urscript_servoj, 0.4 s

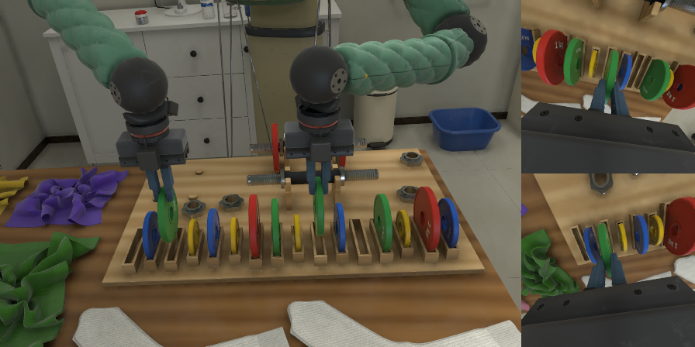R joints 79 14 -101 68 -96 73 -140, 907 45 156, 0 0 -100, -28 96 0, 11. L joints 39 36 -39 90 50 -102 47, 829 314 156, 0 0 -100, -28 96 0, 11. Torso joints 856. Camera 1484 443 613, -79 -29 -54, -30 95 -7
servoj([1.3823, 0.2390, -1.7592, 1.1893, -1.6717, 1.2758, -2.4423]) # right
rq_move(229) # right
servoj([0.6862, 0.6320, -0.6784, 1.5742, 0.8737, -1.7720, 0.8265]) # left
rq_move(229) # left
set_torso([0.856])

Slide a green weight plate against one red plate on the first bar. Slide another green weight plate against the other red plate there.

servoj([1.3973, 0.3174, -1.7881, 1.3737, -1.7000, 1.2635, -2.3304]) # right
rq_move(255) # right
servoj([0.6800, 0.7128, -0.6945, 1.7612, 0.9586, -1.8311, 0.9493]) # left
rq_move(254) # left
